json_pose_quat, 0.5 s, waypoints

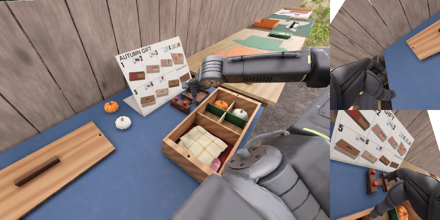R 391 -436 132, 2 -2 -100, 84 -54 3, 81, tips 12 -8 104, 20 87 105, 5 87 105, -9 34 55, -18 32 50. L 282 458 192, 0 0 -100, -92 -40 0, 44, tips 13 -11 105, 17 -67 105, 3 -68 105, -11 -68 102, -24 -70 92. Base. Head -40 43. Camera 114 -53 487, 56 -47 -68, -64 -76 0
{"right": {"position": [0.391, -0.436, 0.132], "rotation": [0.016, 0.879, 0.477, 0.005], "gripper": 0.081, "thumb": [0.012, -0.008, 0.104], "index": [0.020, 0.087, 0.105], "middle": [0.005, 0.087, 0.105], "ring": [-0.009, 0.034, 0.055], "little": [-0.018, 0.032, 0.050]}, "left": {"position": [0.282, 0.458, 0.192], "rotation": [0.001, -0.835, 0.550, 0.001], "gripper": 0.044, "thumb": [0.013, -0.011, 0.105], "index": [0.017, -0.067, 0.105], "middle": [0.003, -0.068, 0.105], "ring": [-0.011, -0.068, 0.102], "little": [-0.024, -0.070, 0.092]}, "base": [0.000, 0.000, 0.000], "head": [-0.701, 0.749]}

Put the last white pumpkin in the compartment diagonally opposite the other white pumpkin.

{"right": {"position": [0.450, -0.356, 0.138], "rotation": [0.014, 0.857, 0.514, 0.020], "thumb": [0.012, -0.010, 0.104], "index": [0.020, 0.088, 0.105], "middle": [0.005, 0.088, 0.105]}, "left": {"position": [0.282, 0.457, 0.192], "rotation": [0.000, -0.835, 0.550, 0.001], "gripper": 0.045}}
